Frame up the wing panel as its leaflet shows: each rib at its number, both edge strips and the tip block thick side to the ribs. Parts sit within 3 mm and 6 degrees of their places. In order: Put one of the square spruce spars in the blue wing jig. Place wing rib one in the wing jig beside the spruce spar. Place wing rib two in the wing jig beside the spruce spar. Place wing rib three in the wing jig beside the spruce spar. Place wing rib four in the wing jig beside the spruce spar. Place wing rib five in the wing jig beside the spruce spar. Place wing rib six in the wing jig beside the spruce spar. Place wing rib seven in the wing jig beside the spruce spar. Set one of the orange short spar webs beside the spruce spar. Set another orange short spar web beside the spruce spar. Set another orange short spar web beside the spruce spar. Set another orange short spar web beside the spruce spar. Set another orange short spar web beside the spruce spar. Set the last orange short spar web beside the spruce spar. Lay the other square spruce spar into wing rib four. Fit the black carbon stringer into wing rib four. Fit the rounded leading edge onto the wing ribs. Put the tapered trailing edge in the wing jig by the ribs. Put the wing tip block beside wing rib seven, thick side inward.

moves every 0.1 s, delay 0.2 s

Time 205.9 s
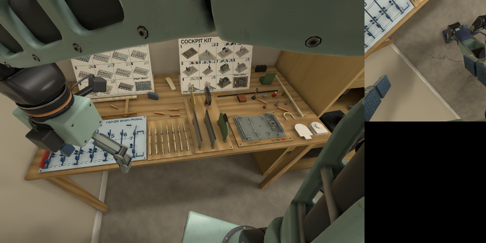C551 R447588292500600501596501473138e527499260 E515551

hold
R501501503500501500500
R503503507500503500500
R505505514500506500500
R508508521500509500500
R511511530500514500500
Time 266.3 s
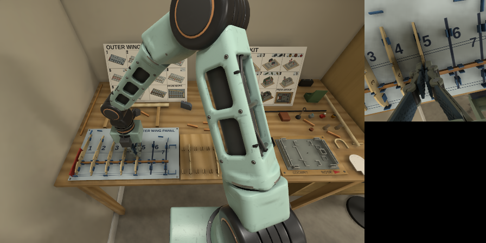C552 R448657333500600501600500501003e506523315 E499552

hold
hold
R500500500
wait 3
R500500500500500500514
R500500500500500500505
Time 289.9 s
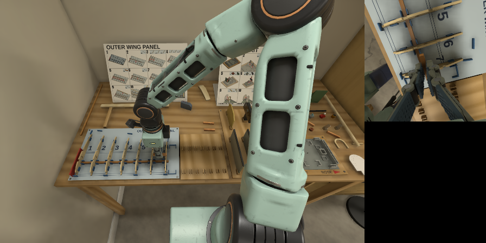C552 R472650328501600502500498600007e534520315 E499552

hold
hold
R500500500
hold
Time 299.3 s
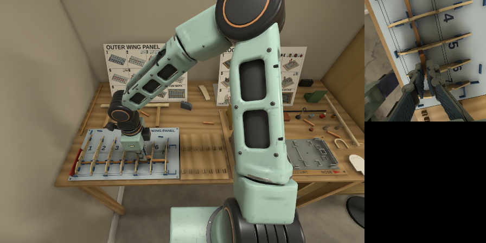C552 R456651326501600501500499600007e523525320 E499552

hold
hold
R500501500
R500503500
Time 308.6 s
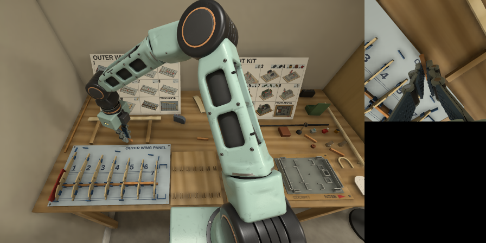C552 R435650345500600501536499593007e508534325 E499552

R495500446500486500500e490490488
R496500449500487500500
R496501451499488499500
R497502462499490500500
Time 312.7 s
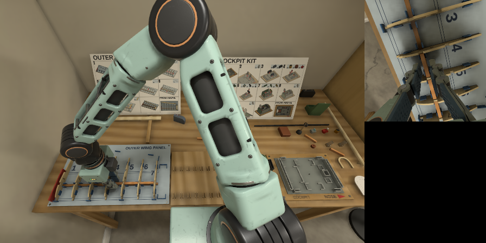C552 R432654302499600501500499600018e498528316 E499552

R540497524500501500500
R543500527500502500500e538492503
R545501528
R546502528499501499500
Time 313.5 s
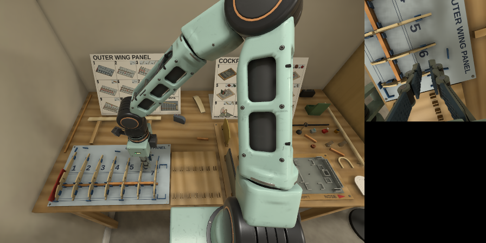C552 R465651322499600501504499600018e527520315 E499552

R545502528
R545502527500502500500
R545502528
R546502528500502499500
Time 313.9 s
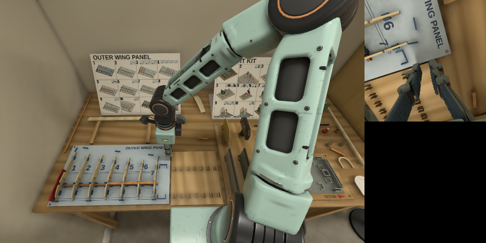C552 R485652334500600501506499600018e543519313 E499552

R545502527
R544502527501501499500e528507495
R540502525501502499500
R532501520
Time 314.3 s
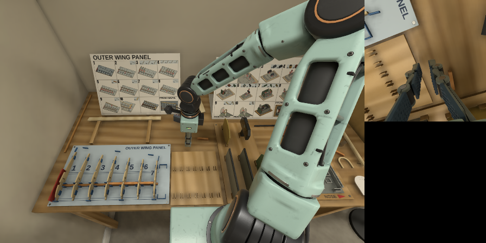C552 R505653346500600500508500600018e556521311 E499552

R522501514
R512501507
R505500503
R501500500500500500500
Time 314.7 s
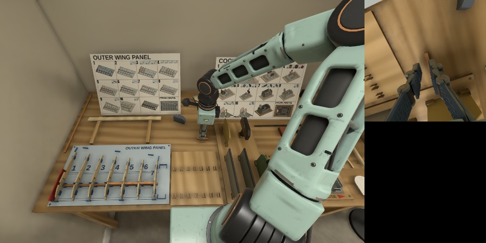C552 R520654355500600500510500600018e565524309 E499552

hold
hold
R499503501
R499507501
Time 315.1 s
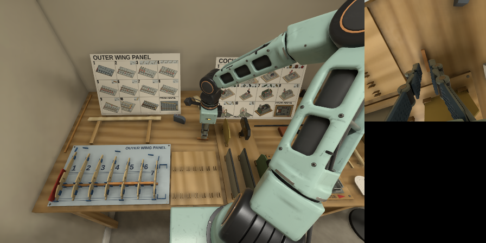C552 R521654355500600500510500599018e566524309 E499552

R499512501
R500515500
R500515500
R500514500
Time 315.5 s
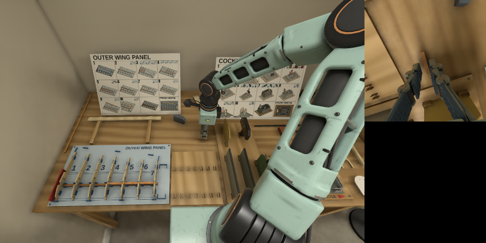C552 R521657356500600500510500600018e565526311 E499552

R500510500
R500506500
hold
R500501501
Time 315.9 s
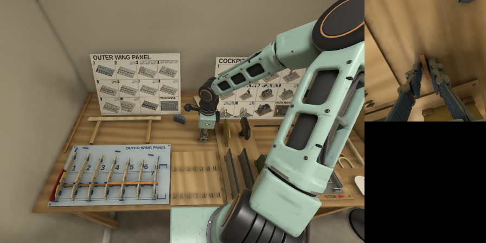C552 R521663356500600500510500599018e565529314 E499552

R500500500500501500482
R500500500
hold
hold
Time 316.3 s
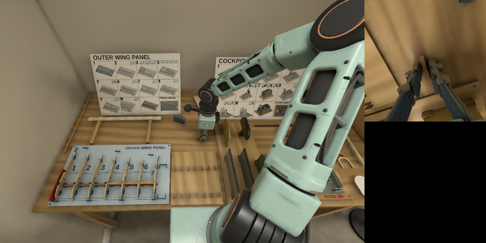C552 R521664356500600500510499599018e564529315 E499552

hold
hold
hold
hold
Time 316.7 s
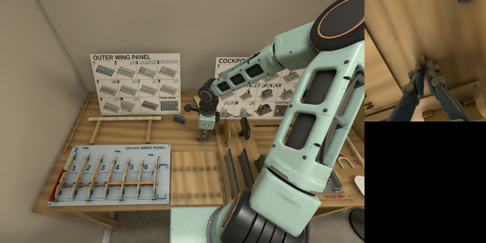C552 R521663356500600500511500599007e564529315 E499552

R500495500
R500489500
R500481499e504491489
R498477498e503489486
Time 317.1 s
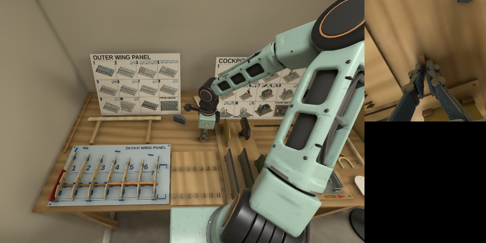C552 R521662356500600501511499599007e564529314 E499552

R490478495500499500500e496488488
R478482489e490488493
R466488483500499500500e482489499
R458493478500499500500e476491503
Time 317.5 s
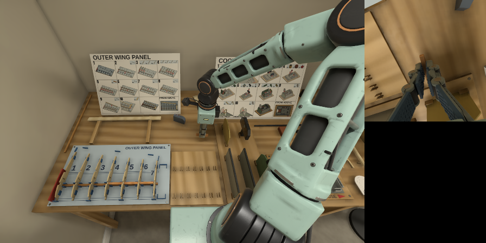C552 R518652354500600501510499599007e564524309 E499552

R454497476499499500500
R453499475499498500500
R453500475
R453500475500499501500
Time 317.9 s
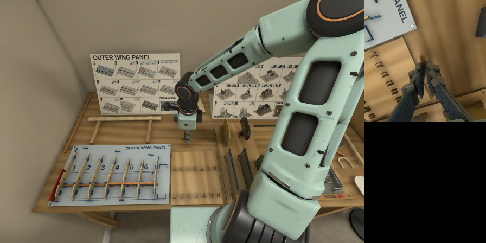C552 R499650345501600501509499600007e554520310 E499552

R453500475500498501500e469501508
R453500475e469504509
R453500476e467505509
R453500476500499501500e466505507
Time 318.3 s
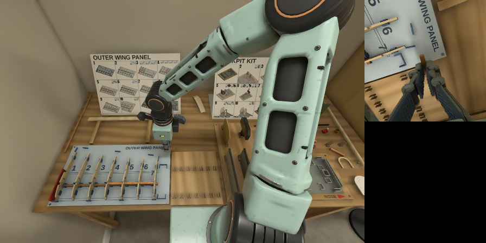C552 R478650334500600501506499600007e540519313 E499552

R452500475500498501500e465507506
R453500475500498501500
R453500475500498500500
R454500476
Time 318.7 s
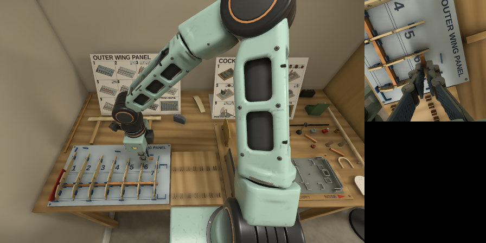C552 R457650323500600501504499600007e524521317 E499552

R453500476500499501500
R453500475500498501500e464514500
R454500475e465515499
R457501478500499501500
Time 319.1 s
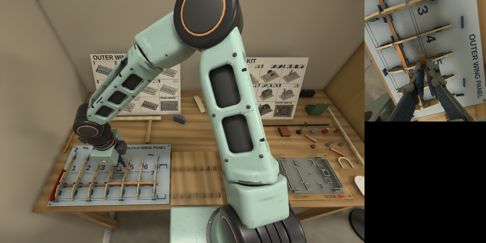C552 R436650312500600501502499600007e507525317 E499552

R464501481500499501500
R474502486500499501500
R485504492
R495506497
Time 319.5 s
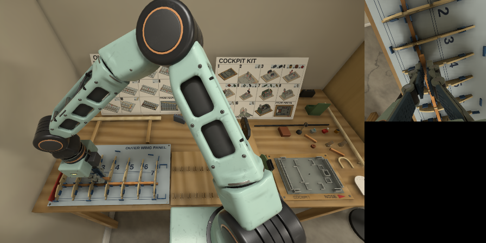C552 R419650303500600501500499600007e492532316 E499552

R499504500
hold
hold
hold
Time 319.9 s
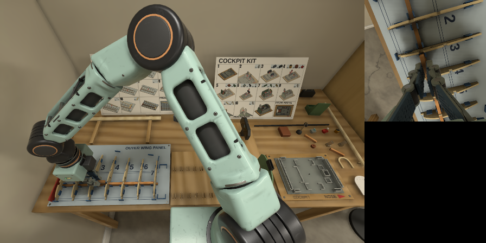C552 R416652302499600501500499600007e488534316 E499552

R500502500
R500505500
R500506500
R500506500
R501506500
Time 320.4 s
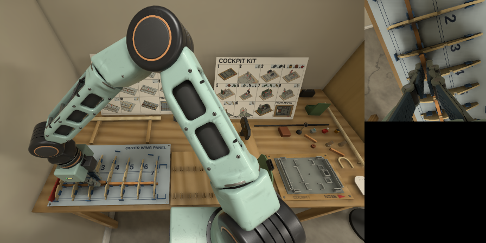C552 R416653302499600501500499600007e488534316 E499552

R500506500
R500505500
R500505500
R500505500
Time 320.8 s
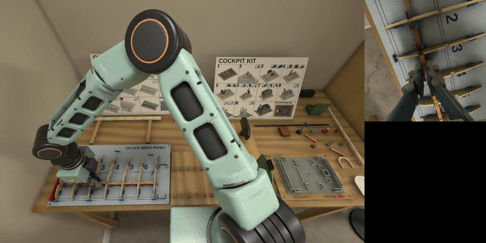C552 R416656302499600501500499600007e487535316 E499552

R500506500
R500505500
R500503500
hold
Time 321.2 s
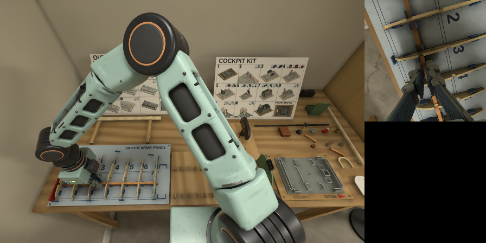C552 R416658302499600501500499600007e486537316 E499552

hold
R500500500
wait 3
R500500500500500500514
R500500500500500500508
hold
